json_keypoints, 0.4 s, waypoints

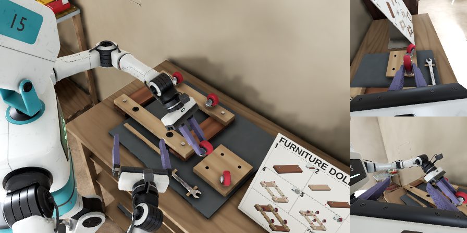R 353 -68 255, 15 99 -7, 94 -16 -29, 128. L 568 -46 124, 38 -57 -73, -83 -56 0, 28. Base. Camera 250 -740 1076, 21 66 -73, 96 -29 1
{"right": {"points": [335.3, -186.2, 263.2, 283.4, -55.7, 276.7, 422.8, -79.8, 233.1]}, "left": {"points": [522.3, 22.3, 211.6, 548.5, -59.1, 124.0, 588.1, -32.5, 124.2]}, "base": [0.0, 0.0, 0.000]}

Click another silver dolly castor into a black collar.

{"right": {"points": [335.0, -185.8, 263.2, 283.2, -55.3, 276.7, 422.6, -79.5, 233.1]}, "left": {"points": [479.2, 104.1, 232.1, 511.9, 26.1, 146.3, 530.5, 36.7, 146.4]}}
